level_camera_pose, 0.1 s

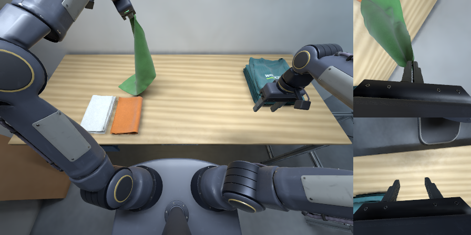R 350 444 295, 0 100 0, -100 0 0, 60. L -180 247 598, 0 77 64, -46 -57 68, 3. Base. Head 0 60. Camera 1496, 0 87 50, 100 0 0
R587611324500600500400500500060 L455562399500577564454443568003 B500500500 E500500

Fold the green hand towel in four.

R588611324 L456556395500578563461442572000
